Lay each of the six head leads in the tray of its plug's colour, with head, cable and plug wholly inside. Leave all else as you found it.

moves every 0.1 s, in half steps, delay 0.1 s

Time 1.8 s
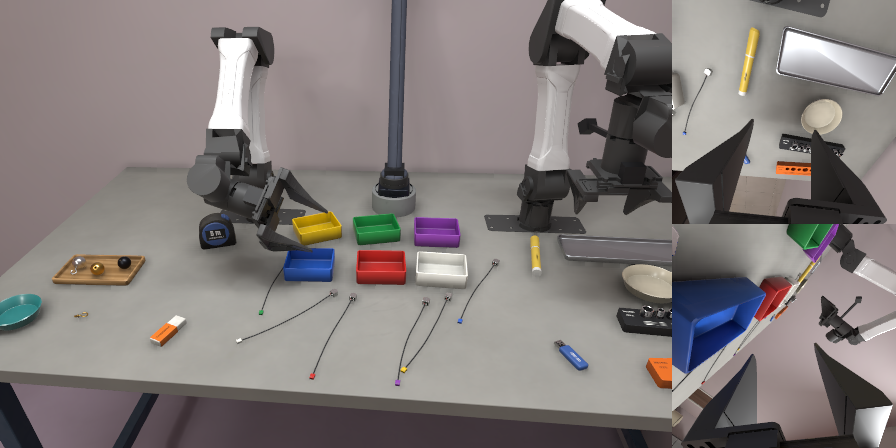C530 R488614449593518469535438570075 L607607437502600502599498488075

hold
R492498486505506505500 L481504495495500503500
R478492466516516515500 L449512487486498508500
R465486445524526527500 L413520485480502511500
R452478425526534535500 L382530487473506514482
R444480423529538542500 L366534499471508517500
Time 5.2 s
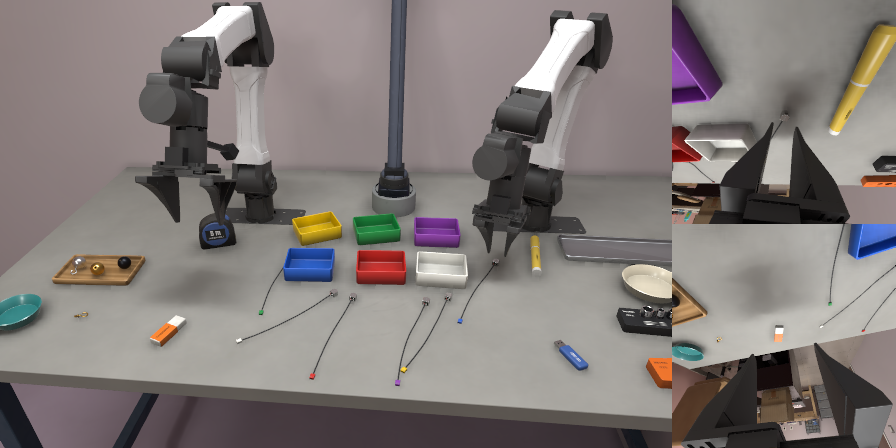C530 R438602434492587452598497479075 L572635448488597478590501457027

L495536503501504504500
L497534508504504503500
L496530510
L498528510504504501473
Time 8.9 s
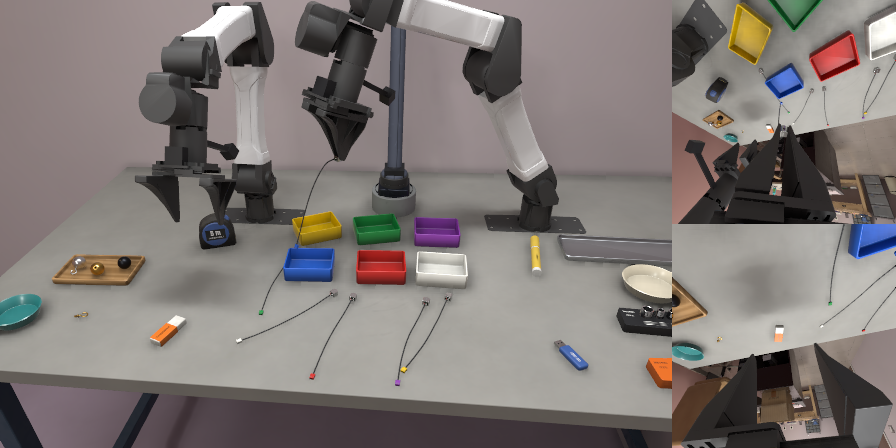C530 R438602434492587452598497479075 L500586455467593482565508424010

L500508502
hold
hold
hold
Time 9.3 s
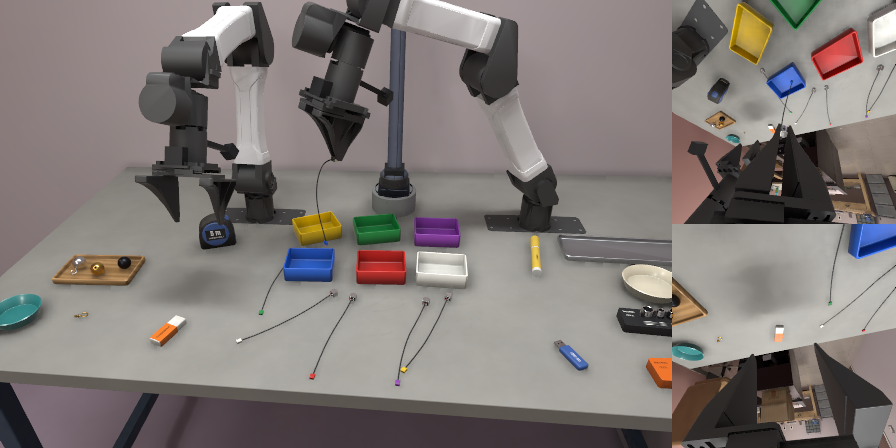C530 R438602434492587452598497479075 L499586455467593483563508423010

hold
hold
hold
hold
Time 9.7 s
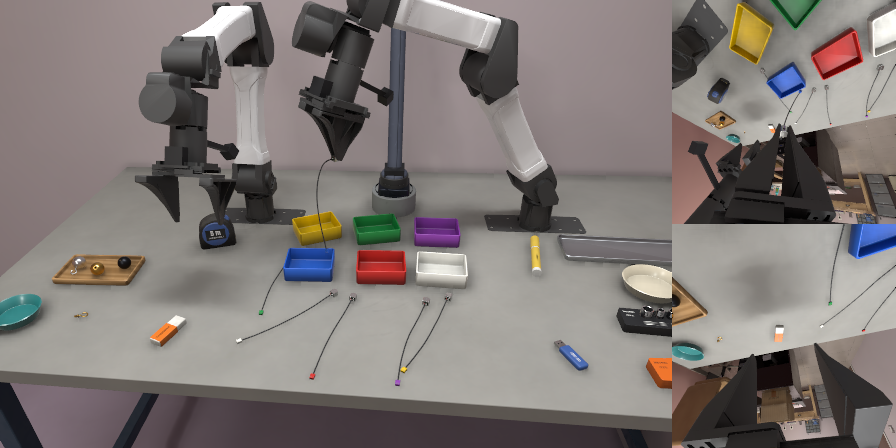C530 R438602434492587452598497479075 L499586455467593483563508423010

hold
hold
hold
hold
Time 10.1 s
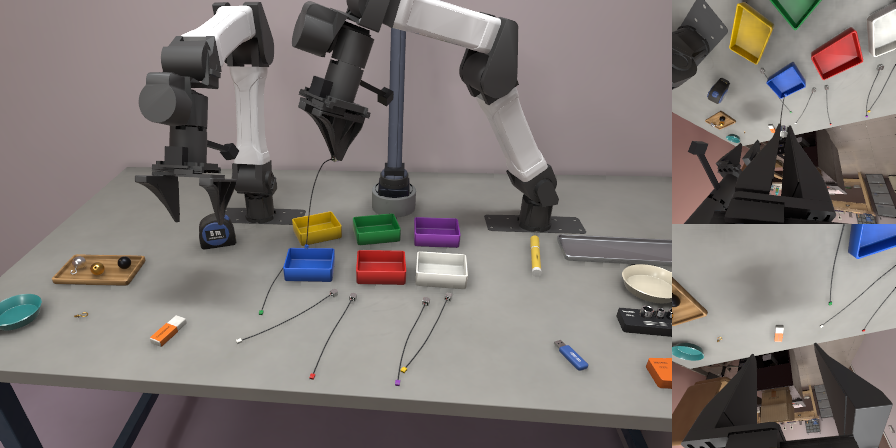C530 R438602434492587452598497479075 L499586455467593483563508423010

hold
hold
hold
hold
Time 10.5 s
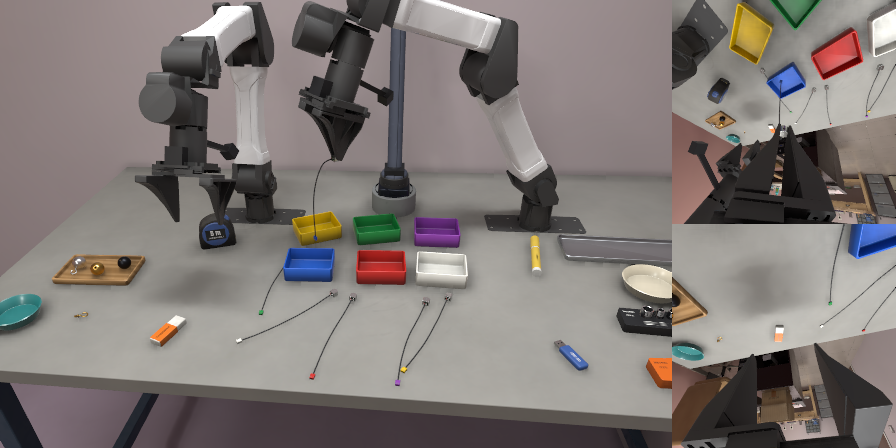C530 R438602434492587452598497479075 L499586455467593483563508423010

hold
hold
hold
hold
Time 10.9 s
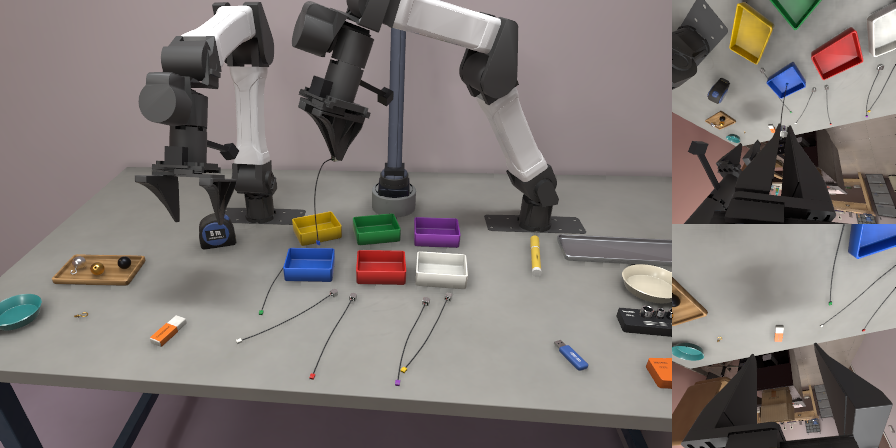C530 R438602434492587452598497479075 L499586455467593483563508423010

hold
hold
hold
hold
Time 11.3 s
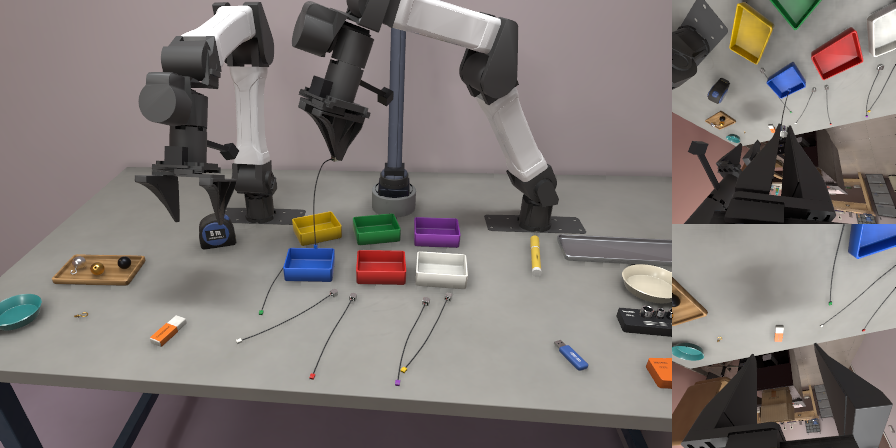C530 R438602434492587452598497479075 L499586455467593483563508423010

hold
hold
L522532504503506484500
L542552505506508475500
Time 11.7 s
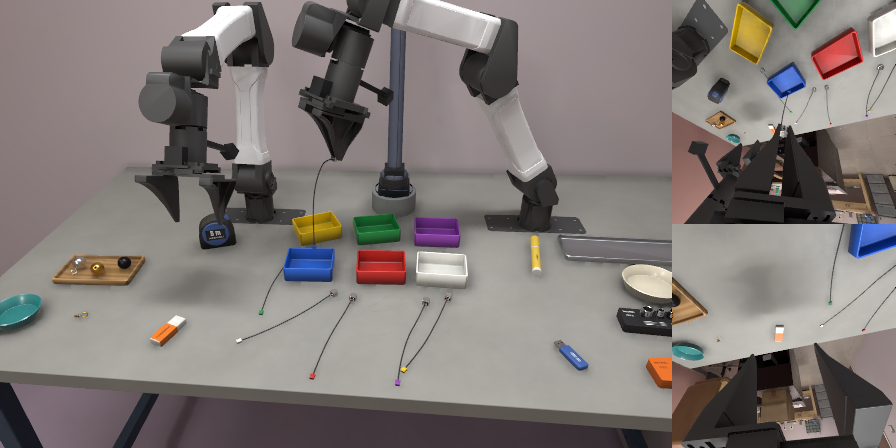C530 R438602434492587452598497479075 L499586455467593483563508423010

L549560500
L546552494507506485500
L530526489504504499500
L515506486503502509500
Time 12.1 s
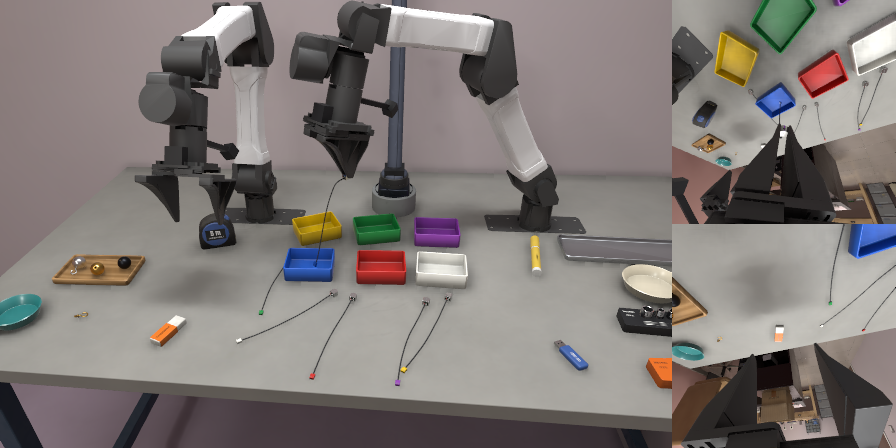C530 R438602434492587452598497479075 L505597456482597487562501422010

L488504498505500509500
L461518511507498505500
L438532518510498502500
L416544514510498500500
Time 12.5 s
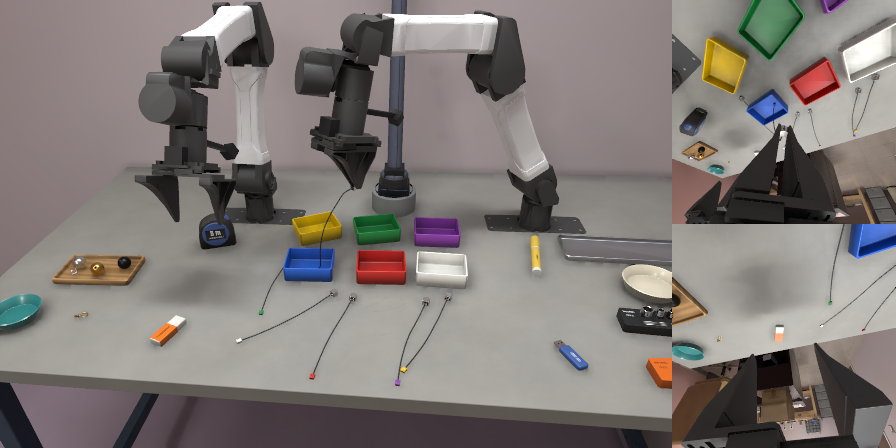C530 R438602434492587451598497479075 L507599454483598488563501422010

L413558509511498496500
L432566504511500494500
L463572493512500492500
L485570483510500492500
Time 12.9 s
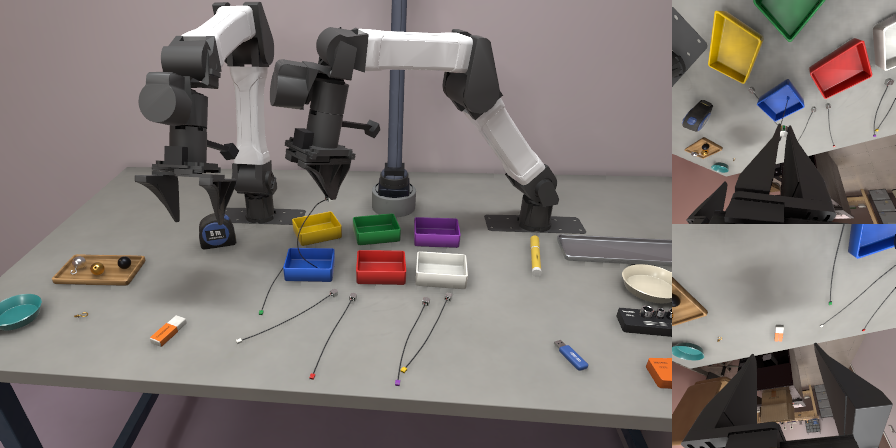C530 R438602434492587451598497479075 L494605453481598489563503422010

L491562482506498499500
L492562486503496505500
L498572510501510504500
L497562538503526507500
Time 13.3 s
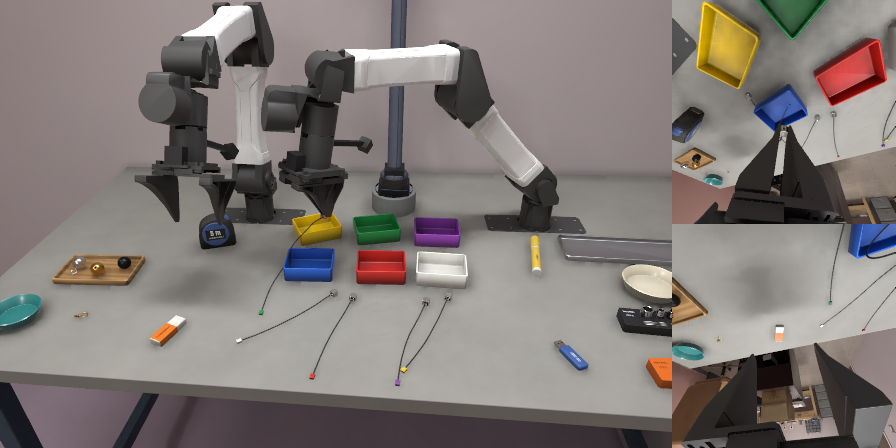C530 R438602434492587451598497479075 L494614452486599491564503423010

L485542562503538509500
L468526576505544509500
L458510576507548507500
L457502559508548501500
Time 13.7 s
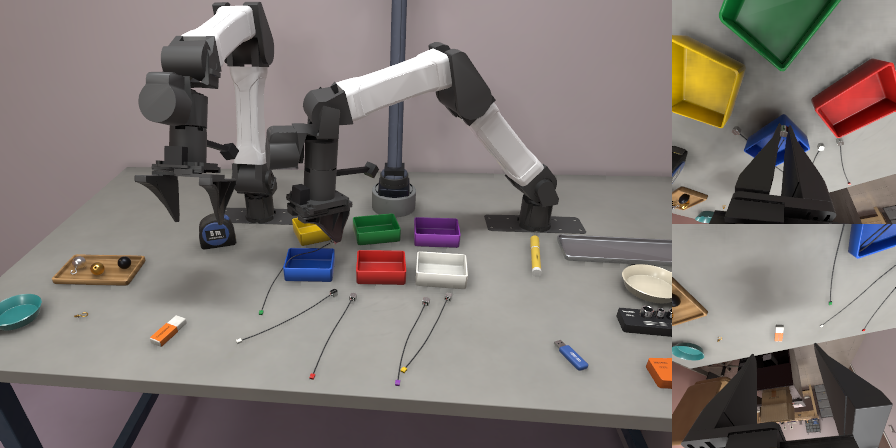C530 R438602434492587451598497479075 L496627457492599494556500417010

L445498511507548505500
L436502460505548509500
L439512420500548514500
L451522396497546516500
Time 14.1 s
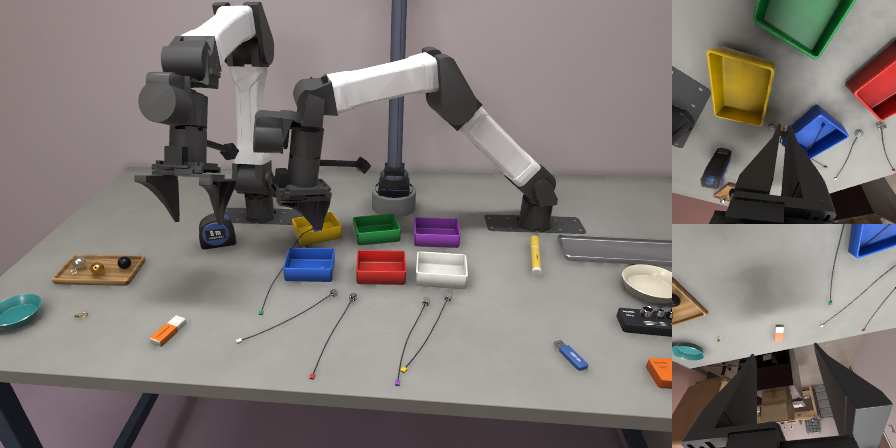C530 R438602434492587451598497479075 L487625462484599497538503407010

L494546397500542500500
L528568420505542485500
L541578452508540475500
L542578483511536473500
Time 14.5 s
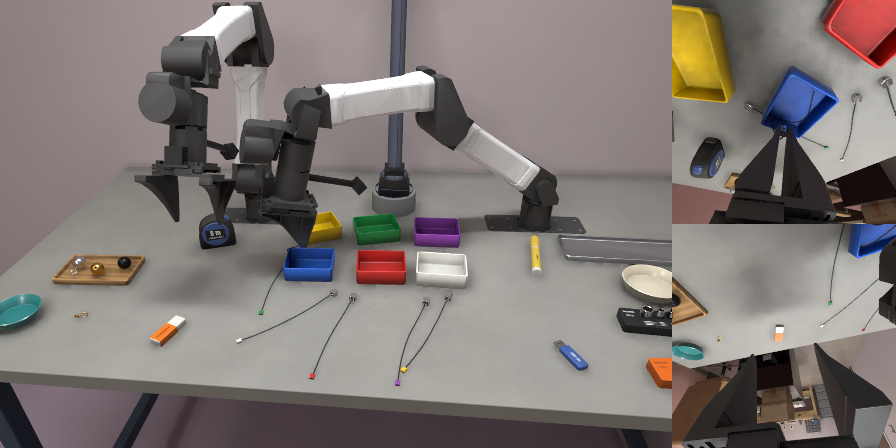C530 R438602434492587451598497479075 L482627447478598497523502403010

L531554497511528484500
L515528505507520495500
L505512505
L501504504504508503510
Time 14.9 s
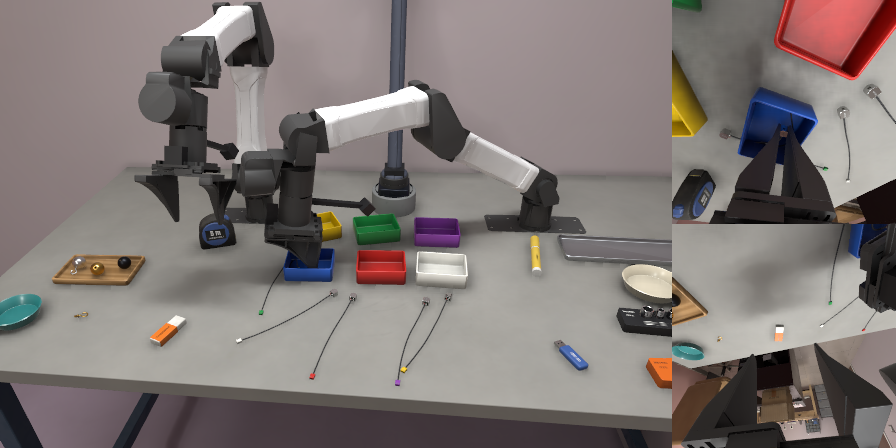C530 R438602434492587451598497479075 L487636444488599502511503401010

L495498503503506505509
hold
hold
hold
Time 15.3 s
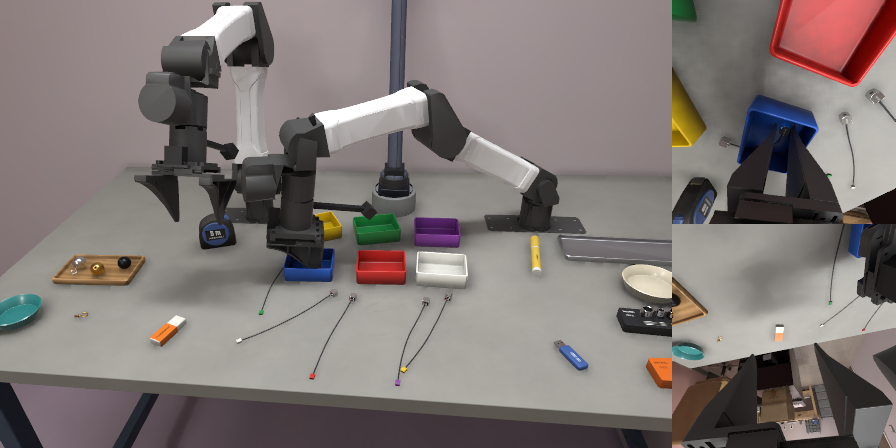C530 R438602434492587451598497479075 L488637444489599503509503400019

hold
L499466504501502508500
L504434501498496512500
L515394495494484513500
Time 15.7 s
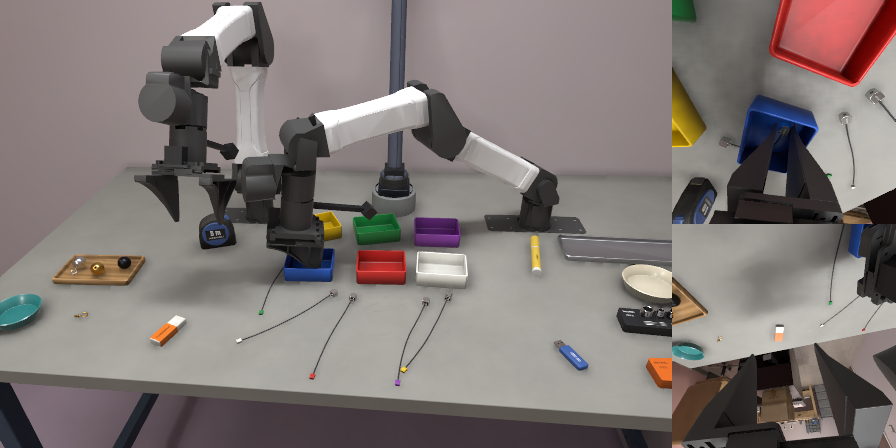C530 R438602434492587451598497479075 L488637444489599503508503400019

L525362484489470516500
L538364470487456516500
L553392454485446516500
L577434442485440514500
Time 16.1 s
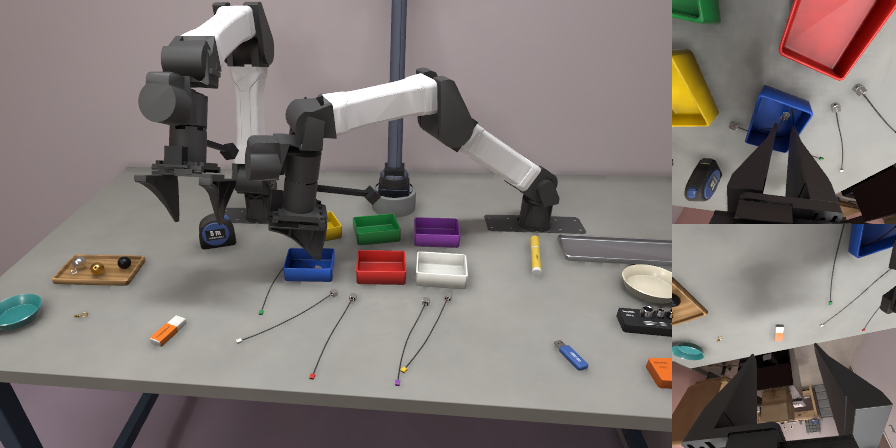C530 R438602434492587451598497479075 L489626444483599499515502401019

L596474438485438514500
L604494439485438516500
L605494443482438519503
L598484442479440525500
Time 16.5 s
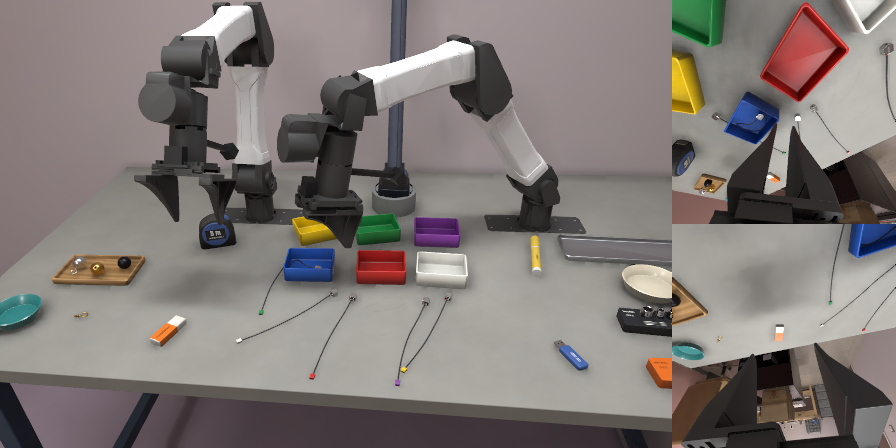C530 R438601434492587451598497479075 L505621438484598493540500408019

L590478441479440527500
L590482441479442527500
L594486441479442525500
L600492440480442521500
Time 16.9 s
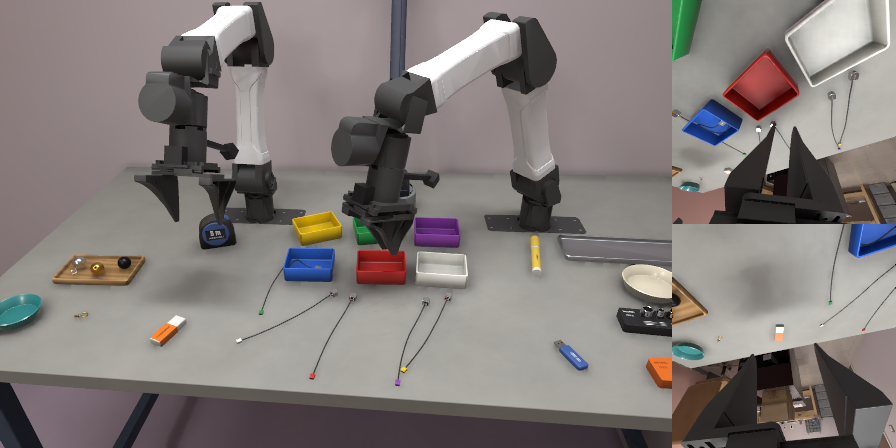C530 R438601434492587451598497479075 L522621432482597483563498422022

L599494442480442521500
L587502444480442521500
L569514451480444521500
L544540467483452515500
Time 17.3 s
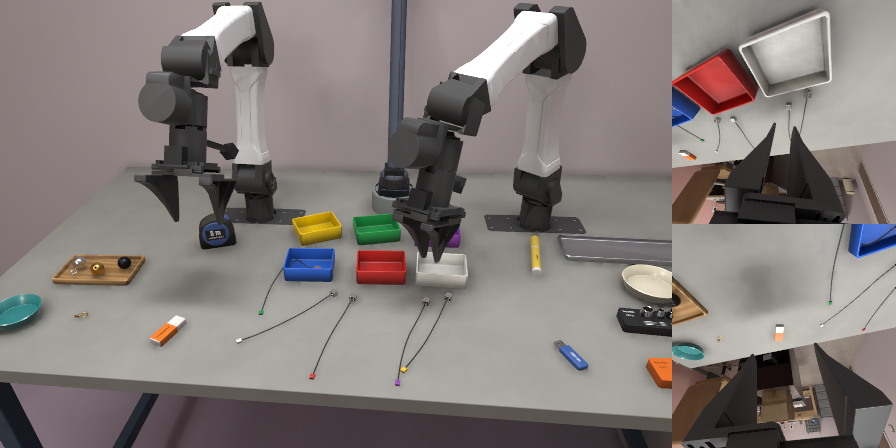C530 R438601434492587451598497479075 L539622426481595473581500441022

L521560483488464508500
L509556494493476503500
L503540494496486501500
L499522492
